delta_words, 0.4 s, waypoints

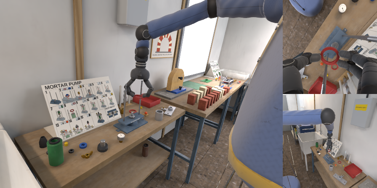R 11 329 907, 1 100 -1, -99 1 11, 46, tips 0 -36 159, 15 33 160, -15 32 160. Base. Camera 528, 3 33 94, 100 -9 0

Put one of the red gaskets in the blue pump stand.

R left 27 down 82 away 2 tipaway 0 close 15t500503499i500497499m500498499 B500500500
